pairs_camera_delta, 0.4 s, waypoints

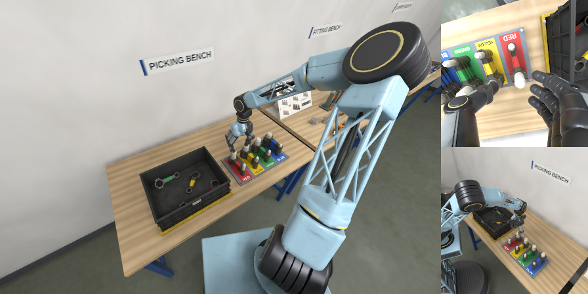R 110 -14 946, -1 68 73, -97 18 -18, 64, tips 0 -44 176, 30 43 178, 0 43 178, -30 43 178. Base. Camera 1669, 0 -68 -73

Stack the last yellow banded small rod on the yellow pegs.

position x=-131 y=+50 z=-46 rotation rx=+0.3 ry=+9.4 rz=+10.7 grip=+1 thumb thumb_x=+0 thumb_y=+0 thumb_z=+0 index index_x=+0 index_y=+0 index_z=+0 middle middle_x=+0 middle_y=+0 middle_z=+0 ring ring_x=+0 ring_y=+0 ring_z=+0 | base forward=+0 left=+0 turn_left=+0.0
